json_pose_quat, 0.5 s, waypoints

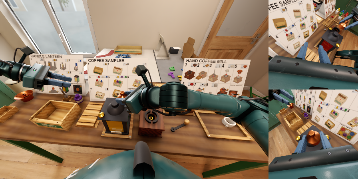R 370 70 234, 48 70 -53, 83 -56 0, 42. L 425 332 258, 39 -74 -55, -88 -47 0, 36. Base. Camera 114 6 499, 76 5 -65, 7 -100 0
{"right": {"position": [0.370, 0.070, 0.234], "rotation": [0.227, -0.773, -0.410, -0.428], "gripper": 0.042}, "left": {"position": [0.425, 0.332, 0.258], "rotation": [0.243, 0.754, -0.455, 0.407], "gripper": 0.036}, "base": [0.000, 0.000, 0.000]}

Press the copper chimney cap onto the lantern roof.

{"right": {"position": [0.374, 0.110, 0.220], "rotation": [0.241, -0.758, -0.436, -0.420], "gripper": 0.032}}
